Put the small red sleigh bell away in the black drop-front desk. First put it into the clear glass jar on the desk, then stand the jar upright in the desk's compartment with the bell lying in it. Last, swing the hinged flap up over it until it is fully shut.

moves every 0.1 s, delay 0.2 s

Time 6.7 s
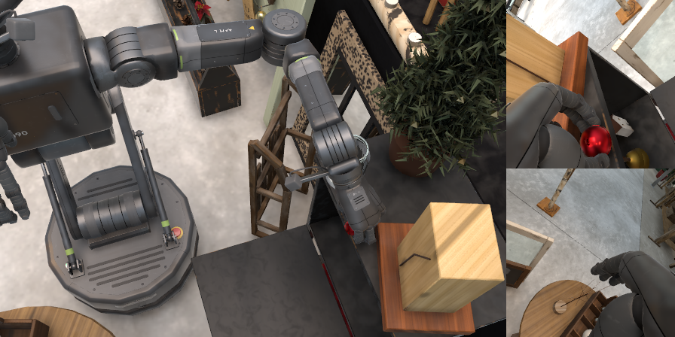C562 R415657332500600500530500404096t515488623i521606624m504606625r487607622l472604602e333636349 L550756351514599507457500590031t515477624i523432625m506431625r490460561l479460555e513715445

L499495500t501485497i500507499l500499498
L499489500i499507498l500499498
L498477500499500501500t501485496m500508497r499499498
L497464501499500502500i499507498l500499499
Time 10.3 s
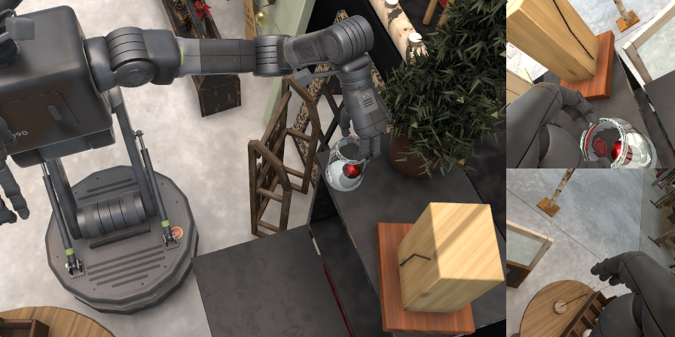C562 R415657332500600500529500404096t515488623i521606624m504606625r487607622l472604602e333637349 L548726384499600500453499588042t515482624i524425625m506425625r490458557l478459553e508733448

Lr500501505l500500503
Ll500499503
Ll500500502
hold
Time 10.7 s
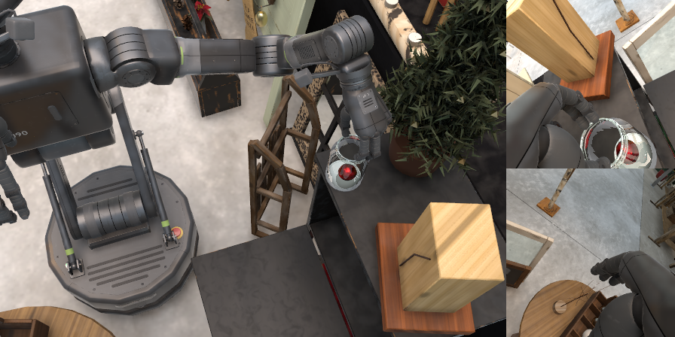C562 R415657332500600500529500404096t515488623i521606624m504606625r487607622l472604602e333637349 L548726384499600500453499588042t515482624i524425625m506425625r490460564l478460558e508733448

Lr500500501
hold
hold
hold
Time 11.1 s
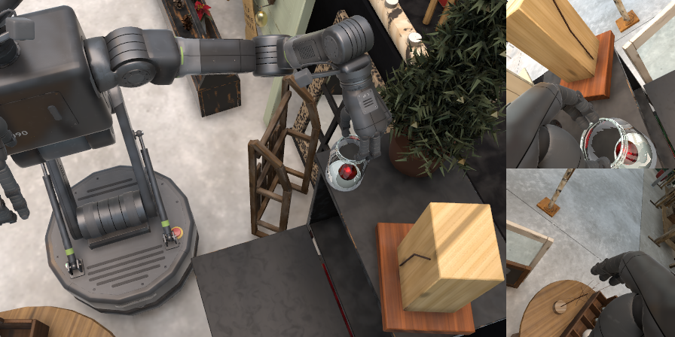C562 R415657332500600500529500404096t515488623i521606624m504606625r487607622l472604602e333637349 L548726384499600501453499588042t515482624i524425625m506425625r490460566l478461559e508733448

hold
hold
hold
hold
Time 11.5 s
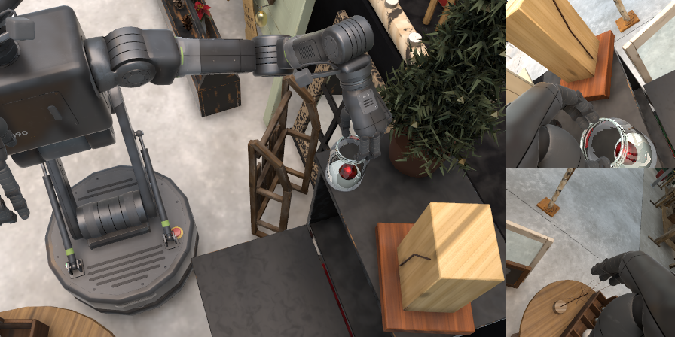C562 R415657332500600500529500404096t515488623i521606624m504606625r487607622l472604602e333637349 L548726384499600501453499588042t515482624i524425625m506425625r490460566l478461559e508733448

L497496498502499496500
L494493497504498492500
L491492496507497488500
L490494495509495485500
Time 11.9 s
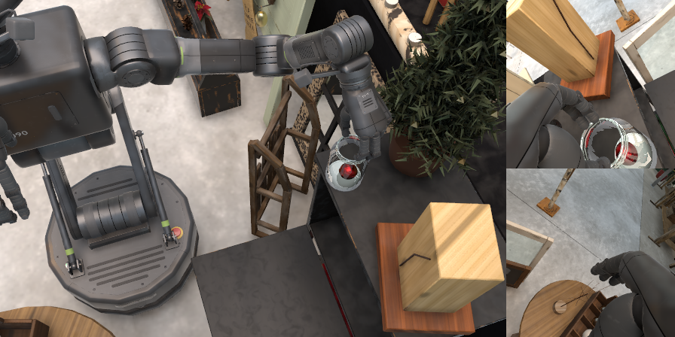C562 R415657332500600500529500404096t515488623i521606624m504606625r487607622l472604602e333637349 L548725384503600502453499588042t515482624i524425625m506425625r490460566l478461559e509732448

L489496493510495484500
L490498493510495484500
L491499494508496486500
L493500496506497489500
